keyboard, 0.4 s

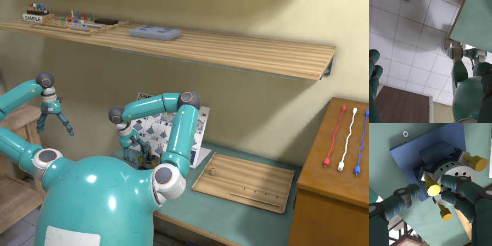R -203 834 1267, 30 95 10, 69 -28 67, 27, tips 0 -23 145, 12 21 146, -12 22 146. L -565 720 1312, 0 100 0, 98 0 -22, 126, tips 0 75 145, 12 -74 147, -12 -74 147. Camera 1815, 0 46 89, 100 0 0

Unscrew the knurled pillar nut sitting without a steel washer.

R> w2 i16 e48 j5
